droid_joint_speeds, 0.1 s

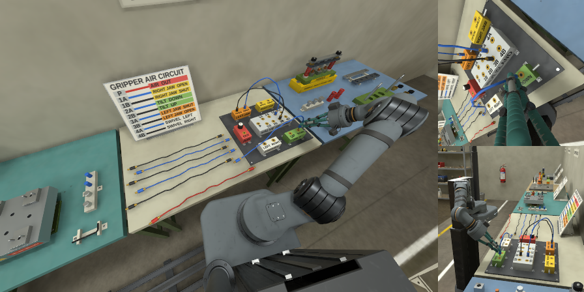R joints 89 -30 47 76 23 79 -108, 460 -433 113, 55 36 -75, 18 -93 -32, 12. Torso joints 736. Base. Head -13 55. Camera 10 153 709, 56 -13 -82, -22 -98 0

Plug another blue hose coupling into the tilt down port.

[-0.01, 0.06, 0.12, -0.12, -0.03, 0.08, -0.05, 1.00, 0.001, 0.000, 0.000, 0.00, 0.00, 0.00]
